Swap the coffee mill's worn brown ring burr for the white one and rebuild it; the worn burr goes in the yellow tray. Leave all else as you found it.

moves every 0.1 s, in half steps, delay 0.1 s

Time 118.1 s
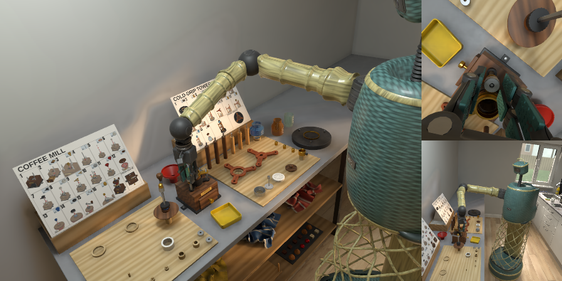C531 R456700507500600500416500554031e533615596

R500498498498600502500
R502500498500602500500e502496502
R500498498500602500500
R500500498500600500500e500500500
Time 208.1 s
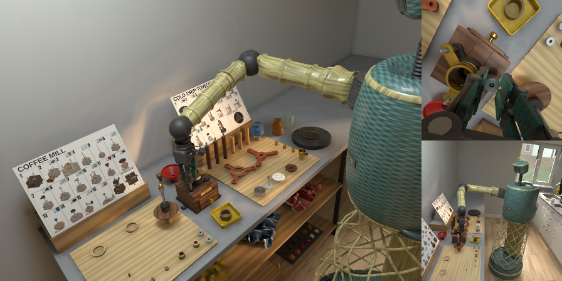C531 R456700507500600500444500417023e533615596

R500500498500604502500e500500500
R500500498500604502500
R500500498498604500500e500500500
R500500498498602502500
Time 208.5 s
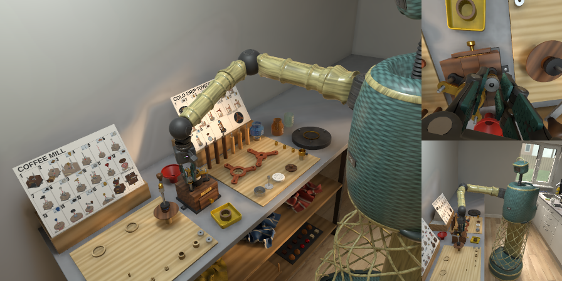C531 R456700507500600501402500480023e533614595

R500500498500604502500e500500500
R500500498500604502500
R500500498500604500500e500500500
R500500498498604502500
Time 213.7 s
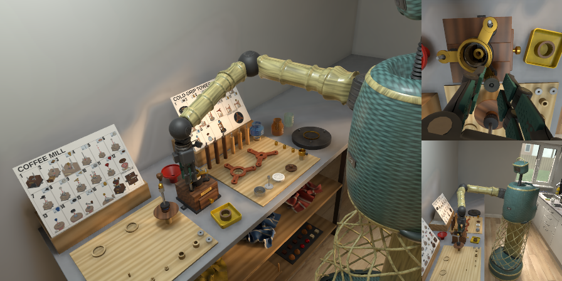C531 R456700507500600500544500410031e533616596

hold
hold
R500500500500500500489
hold
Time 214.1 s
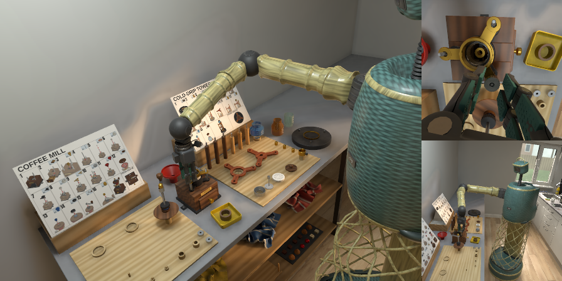C531 R456700507500600500546500411031e533616596

hold
hold
R500498498502520500500e498504498
R500498498500560500497
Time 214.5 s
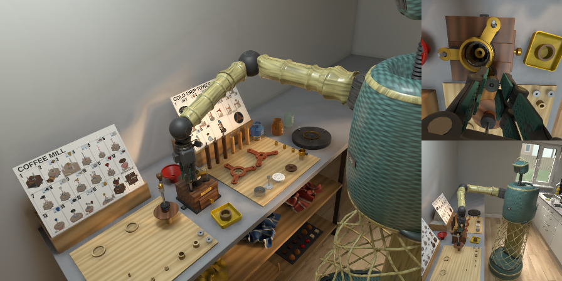C531 R456700507500600500545500410023e533616596

R500498498500592502500e500498500
R500498500500604502500
R500498500500604502500e500500500
R500498498500604502500
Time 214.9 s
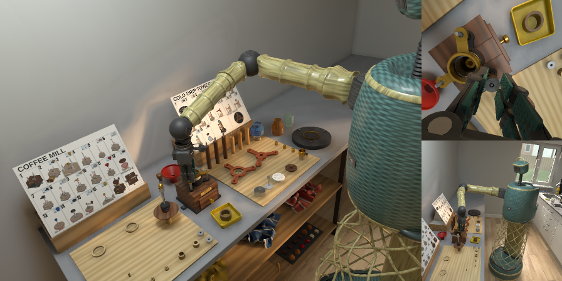C531 R456700507500600500480500402023e533616596

R500498498500604502500e500498500
R500498498498604500500
R500498498498604500500e502496502
R500498498500604502500
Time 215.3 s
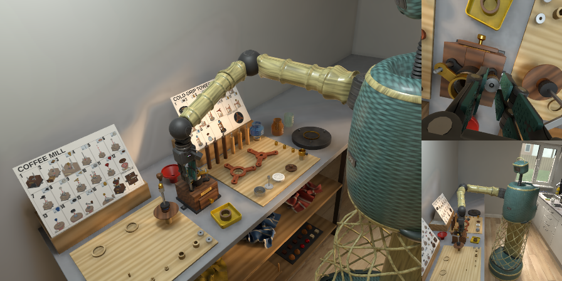C531 R456700507500600500417500444023e533615596

R500498498500604502500e500498500
R500498498500604502500
R500498498500604502500e500498500
R500498498500604502500
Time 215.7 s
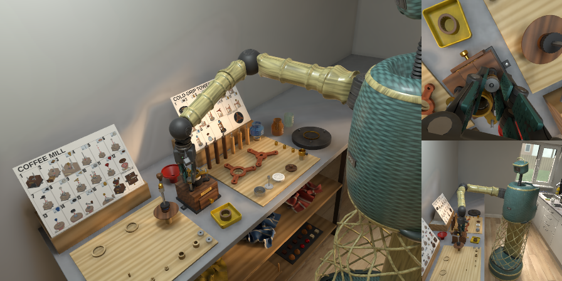C531 R456700507500600501402500518023e533614595

R500498498498604500500e500502500
R500498498498604502500
R500498498500604502500e500500500
R500498498500604500500
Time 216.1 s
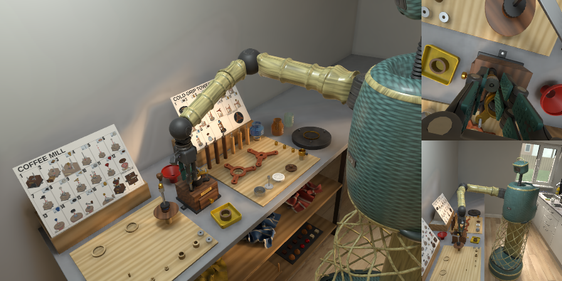C531 R456700507500600500443500582023e533613595

R500498498498604500500e502496502
R500498498500604502500
R500498498500604502500e502496502
R500498498500604502500
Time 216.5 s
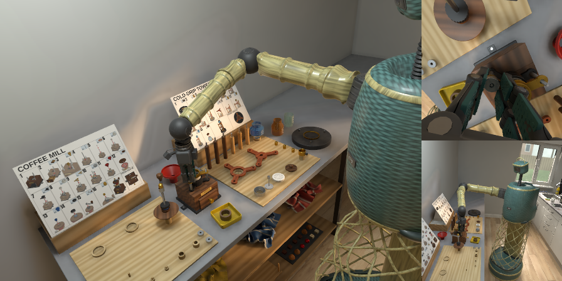C531 R456700507500600501516499599023e533612595

R500498498498604502500e500498500
R500498498498604502500e500500500
R500498498498604500500
R500498498500604500500e502496502
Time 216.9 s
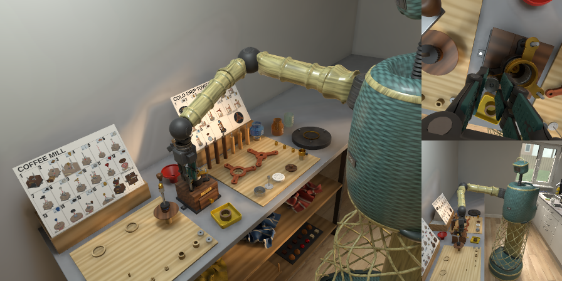C531 R456700507500600500581500559023e533612595

R500498498500604502500
R500498498500602502500e500498500
R500498498500568502500
R500498498500528500500
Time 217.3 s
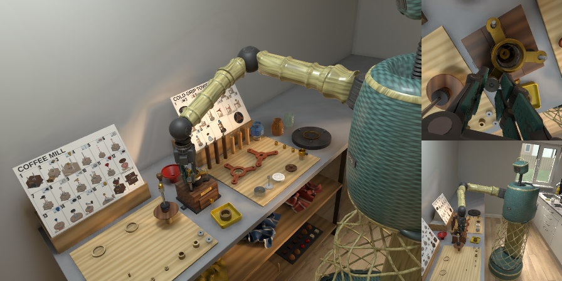C531 R456700507500600501599500489023e533610594

hold
hold
R500498498500486500508
R500498498500470500500
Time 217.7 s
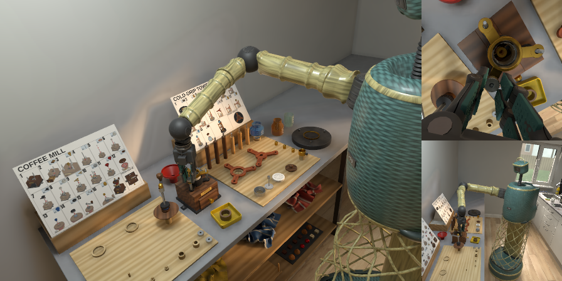C531 R456700507501600501599500484023e532610594

R502500500500442500500e502506504
R502500500500414500500
R500500500500400500500e502508504
R500500500500398500500
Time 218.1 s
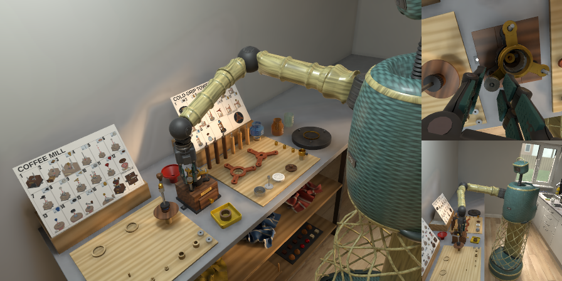C531 R456700507500600500595500533031e533611595

R502502500502398498500e500508502
R500498498502398498500
R500500498500398498500e502506504
R500498498500398500500
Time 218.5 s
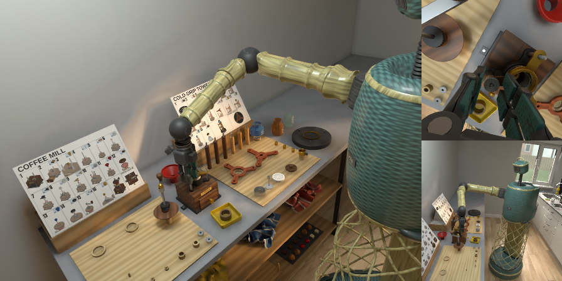C531 R456700507500600500546499589031e533612595

R502498500500400500500e502508504
R500498500500400500500
R500500500502400500500e502506504
R500500498502398500500
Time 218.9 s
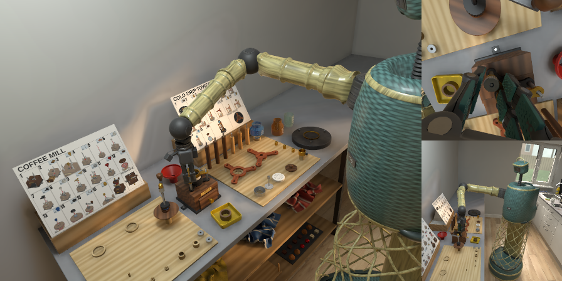C531 R456700507500600500472500596031e533613595

R502500498500398498500e498506498
R500500498500398498500
R502500500500398500500e502506504
R500498500500398500500e502508504
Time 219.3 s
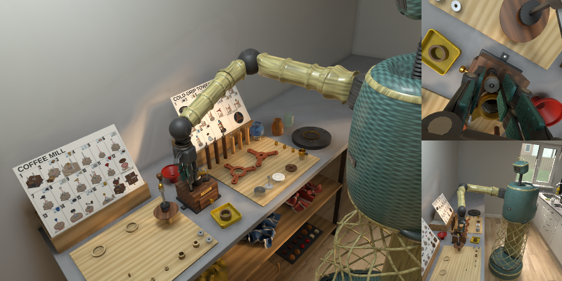C531 R456700507500600500414500551031e533613595

R502500500502398500500
R500500500502398500500e500502500
R500498498502398500500e502506504
R500498498500400498500
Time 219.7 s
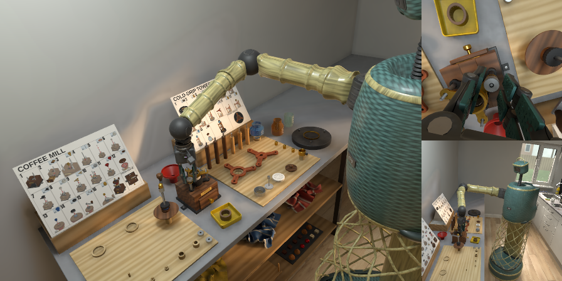C531 R456700507500600500403500477031e533614595

R500498500500400498500e498504498
R500500500500398500500
R502500500500398500500e500506500
R502498498502398500500
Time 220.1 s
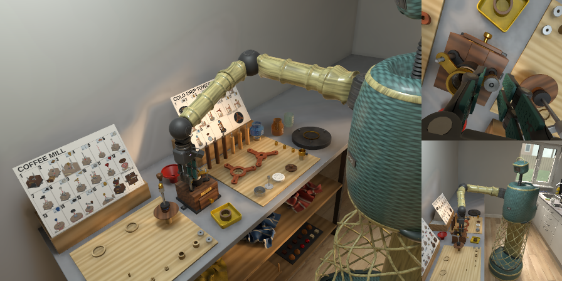C531 R456700507500600500445500416031e533615596

R500500498502400500500e498506498
R498498498500430500500
R500500500500470500500
R502500500
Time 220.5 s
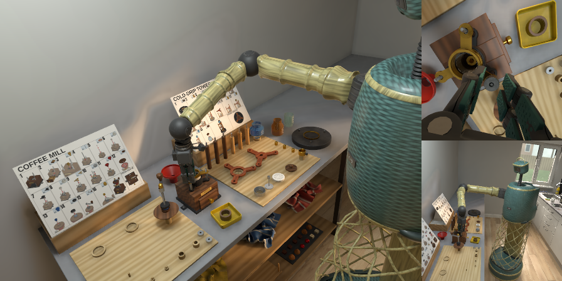C531 R456700507500600500502500400031e533616596

hold
R500500498500500500487
hold
R502498500500502498500
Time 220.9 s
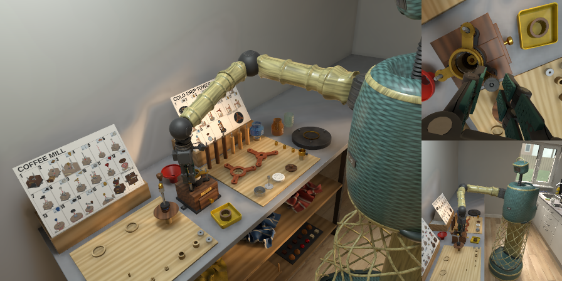C531 R456700507500600501503501400024e533616596

R502498498500532500500
R502498498500572500500e500500500
R502500498498598500494
R502500498498604500500e500500500
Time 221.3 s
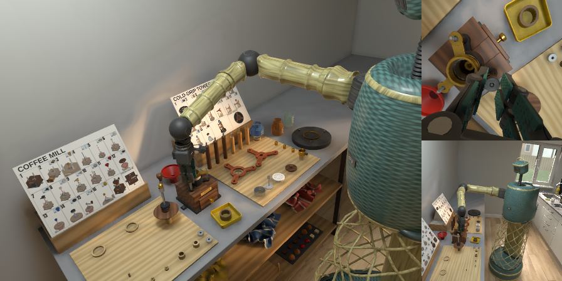C531 R456700507500600500469500405023e533615596

R502500498500604502500e500500500
R502500498500604502500
R502500498500604502500e500498500
R500500498498606500500
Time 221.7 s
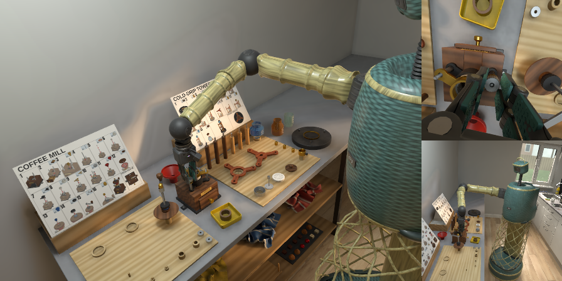C531 R456700507500600500411500454023e533614595

R500500498498604500500e500500500
R500500498500604502500e500500500
R500500498500604502500
R500500498500604502500e500498500
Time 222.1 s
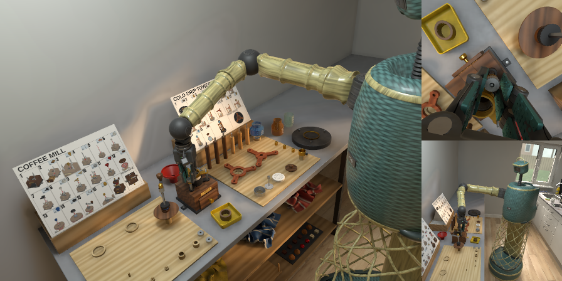C531 R456700507500600500405500530023e533614595

R500500498500604502500
R500500498500604502500e500500500
R500500498500604502500
R500500498500604502500e502496502
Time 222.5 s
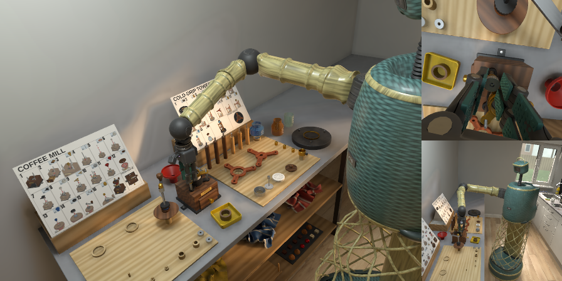C531 R456700507500600500453500588023e533613595

R500500498500602500500
R500500498500602500500e500498500
R500500498500604502500
R500500498500604502500e500498500
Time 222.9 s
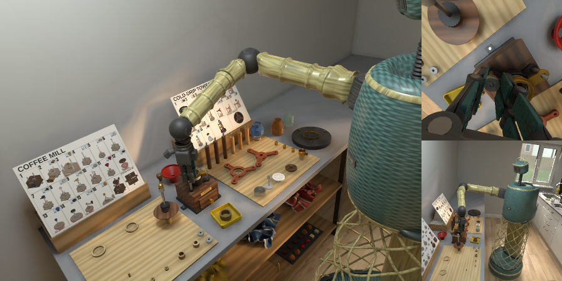C531 R456700507500600500528500596023e533612595

R500500500498602502500
R500500500498590500500e502498502
R500500500500574500500
R500500500500554502500e500500500
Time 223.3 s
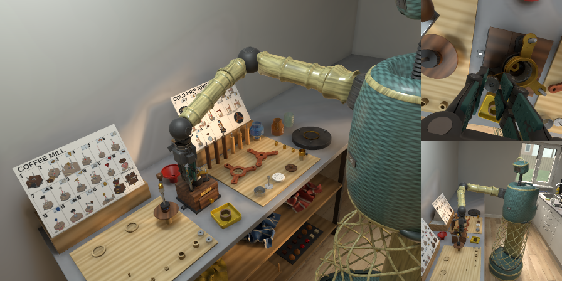C531 R456700507500600500584500555023e533611595

R500500500500536502500
R500500500500518500500
hold
hold
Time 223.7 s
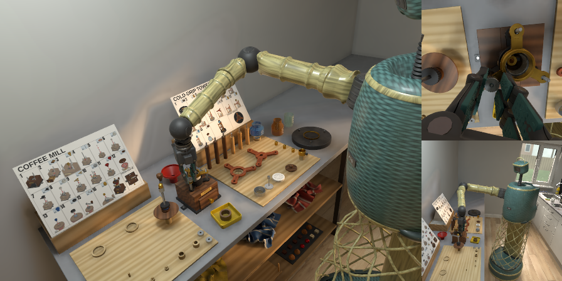C531 R456700507500600500594500535023e533611595

R500500498500502500510
hold
hold
hold
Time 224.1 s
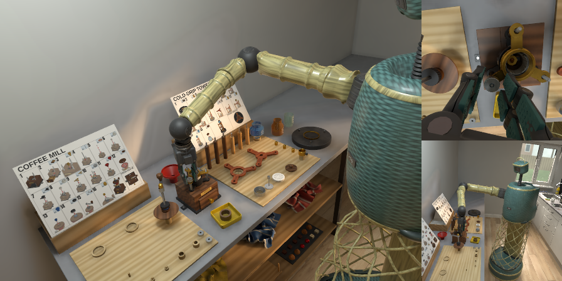C531 R456700507500600500594500534033e533611595

R502488500
R502470500500498500500
R504460481500480500500e497486494
R509460453502450500500e486486481
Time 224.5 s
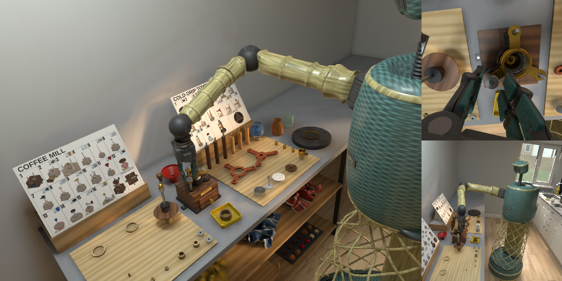C531 R456697507500600500593500536033e533610595

R514470420502428500500e470490463
R519484397500420500500e458492446
R522500387500418498500e453500439
R522504385500416500500e450504431
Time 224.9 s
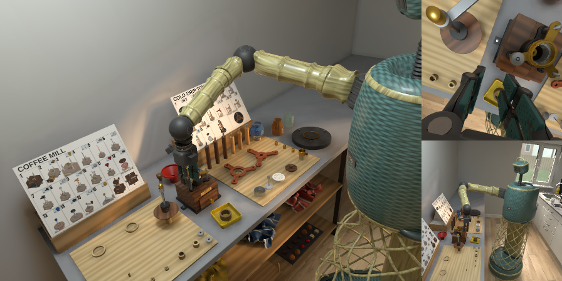C531 R460692489500600500562500578033e528607588

R521518393500414500500e452510431
R519538410500412500500e459522440
R515560432500410498500e467536451
R509580455500410500500e474546463
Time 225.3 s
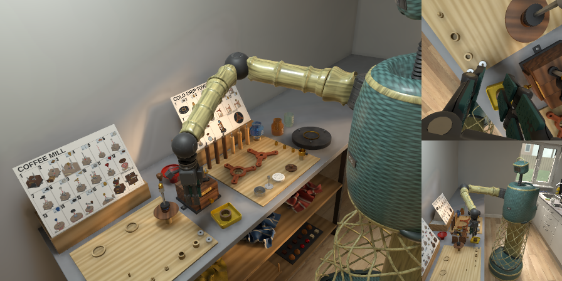C531 R464697468500600500501500600033e518610574

R505594473500416500500e481552474
R503598488500424500500e488556485
R502584498500440500500
R500558502500458500500
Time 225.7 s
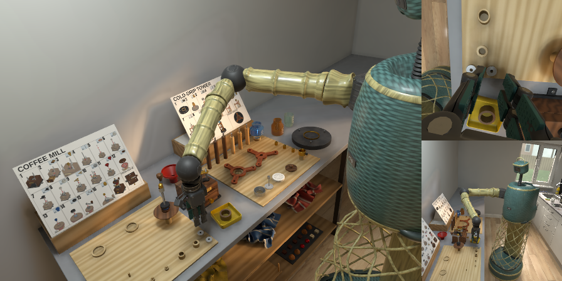C531 R465717463501600501444500583033e513620567

R500530502498476500500
R500512500
R500502500
hold
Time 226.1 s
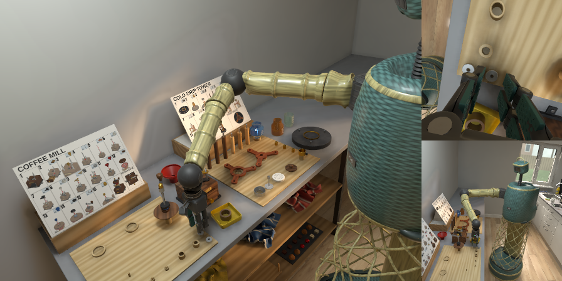C531 R465723463501600500432500574033e512624566

hold
hold
R500514500e500516500
R500530500e496524496
R502542500e495524492
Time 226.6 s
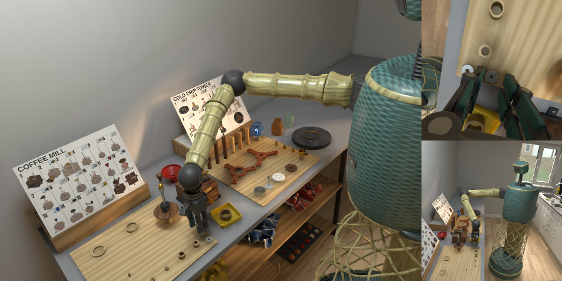C531 R465725463501600500433500574033e512625566

R500540498500500502500
R502534500
R500522500
R500512500
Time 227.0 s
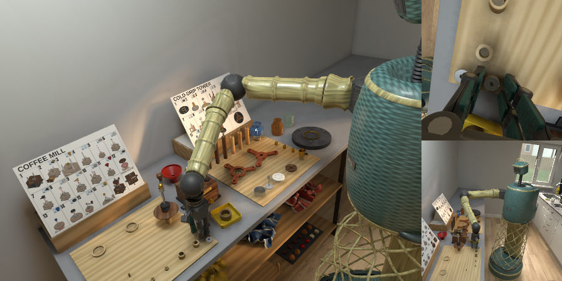C531 R465733463500600500433500574033e511629564

hold
hold
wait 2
R500500500500500500486
hold
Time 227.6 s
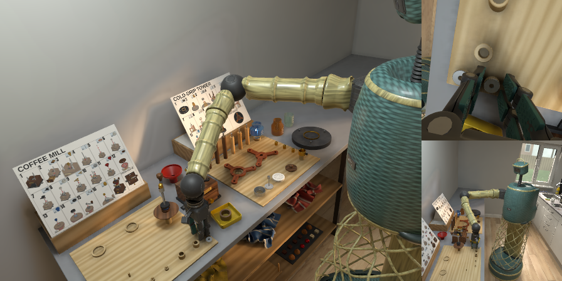C531 R465734463500600500433500574033e511630564

hold
hold
R500490500500496500500e503500506
R502472498500490500500e503490506
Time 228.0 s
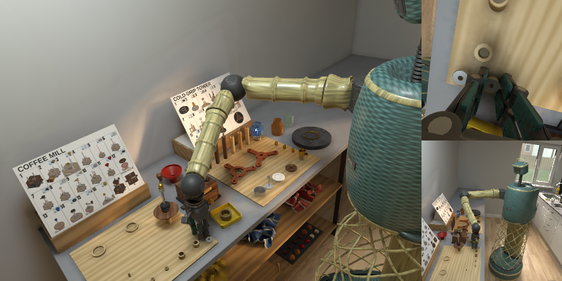C531 R465734463500600500432500574023e511630564

R502444498500472500500
R500414500502444500500e505456510
R502400500502422498500e510452517
R500392502502412498500e509448513
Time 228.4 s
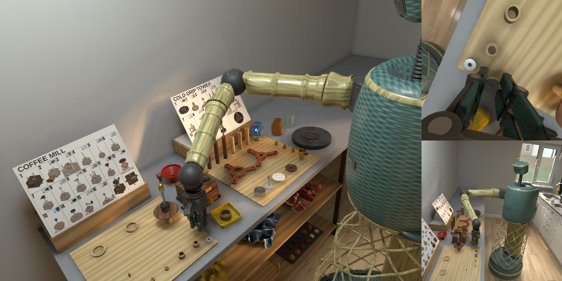C531 R465720463499600500413499550023e512624566

R501398510502408498500e514446519
R502406522502408498500e519452526
R506424540500408498500e526466539
R510442557500408498500e534480553
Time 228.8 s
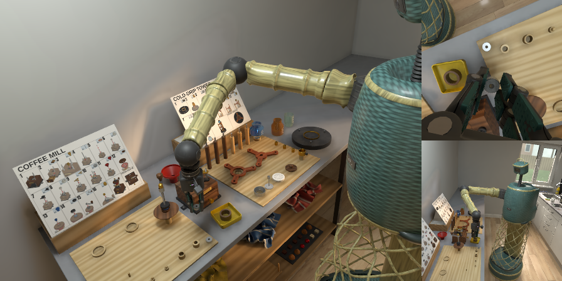C531 R466699466500600500401500484023e516613571

R510462575502410498500e541492564
R512478589502410500500e548496569
R512490597500412500500e557506578
R515496603500412498500e561510578
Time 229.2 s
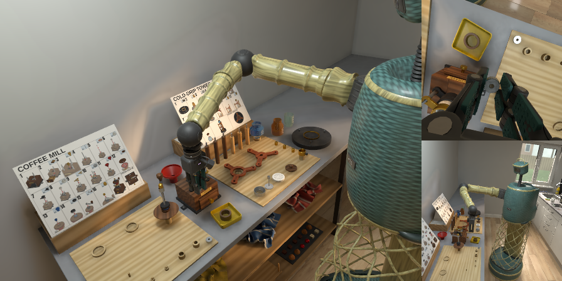C531 R468692483499600500433500426023e525610584

R515500607502412498500e564508576
R513500605502414498500e564510570
R513500603502416498500e565510565
R514502597502418500500e562510558
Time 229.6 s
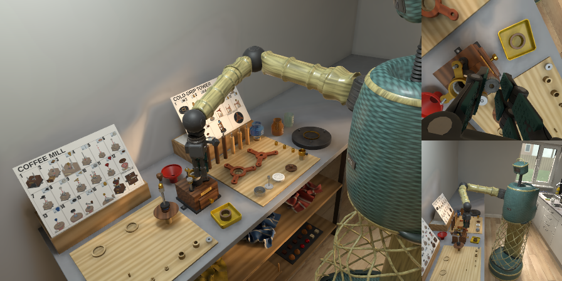C531 R471692506500600500491500400023e539613601

R513506587502424500500e558510550
R508514557502440500500e538512532
R503522526502460500500
R498516504502480500500
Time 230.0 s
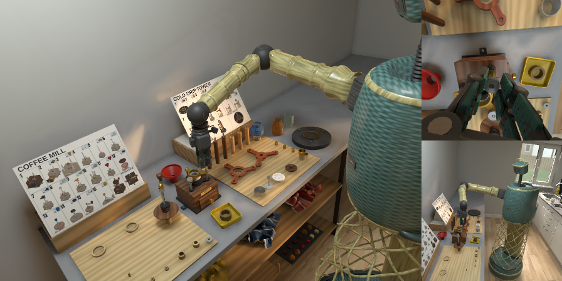C531 R473694522500600500540500408023e550615611

hold
hold
hold
R502500498
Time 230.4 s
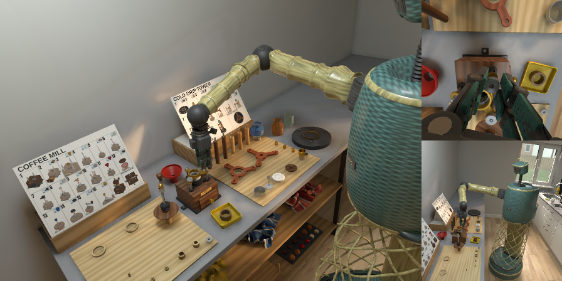C531 R473695522500600501545501411023e551616612

R502504498
R502508498
R500510500
R500510500
